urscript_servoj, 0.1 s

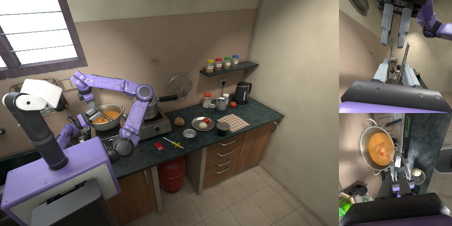R joints 148 50 70 109 74 114 103, 459 -206 483, 37 -6 -93, -93 -6 -37, 22. L joints 48 -1 129 83 -34 -41 85, 466 -228 425, -9 -92 39, -93 -6 -37, 39. Torso joints 816. Base. Camera -543 -139 974, 71 -45 -55, -56 -83 -5
servoj([2.5841, 0.8768, 1.2142, 1.9035, 1.2899, 1.9979, 1.8042]) # right
rq_move(195) # right
servoj([0.8411, -0.0193, 2.2573, 1.4473, -0.5882, -0.7231, 1.4896]) # left
rq_move(149) # left
set_torso([0.816])
set_base([0.000, 0.000, 0.0000])

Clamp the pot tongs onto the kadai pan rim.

servoj([2.5740, 0.8791, 1.2137, 1.9096, 1.2873, 1.9860, 1.8142]) # right
servoj([0.8403, -0.0204, 2.2584, 1.4474, -0.5877, -0.7237, 1.4876]) # left
rq_move(175) # left
set_base([0.000, 0.000, -0.0001])
